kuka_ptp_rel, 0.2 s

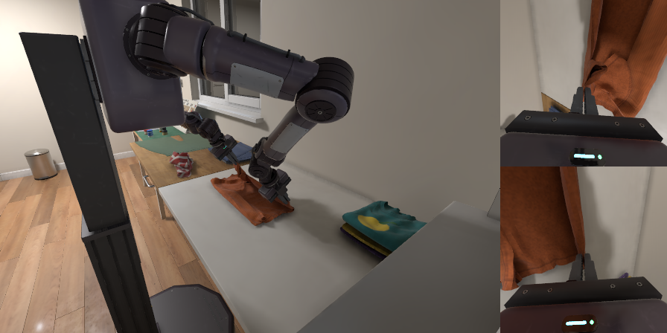R joints 71 43 -125 107 -16 -54 39, 456 -160 856, 58 -1 -81, 81 -1 58, 4. L joints 16 53 -64 124 -5 -68 -11, 414 138 926, 58 0 -81, -81 0 -58, 3. Torso joints 855. Base. Camera -63 -700 1305, 51 77 -39, 83 -56 -1

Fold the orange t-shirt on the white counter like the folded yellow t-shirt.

R: PTP_REL {A1 -1.09, A2 -0.33, A3 -3.30, A4 0.17, A5 9.72, A6 -2.71, A7 -5.85}
R: GRIP(5.9)
L: PTP_REL {A1 7.18, A2 1.13, A3 -18.13, A4 -0.68, A5 25.85, A6 2.36, A7 -13.33}
L: GRIP(5.5)
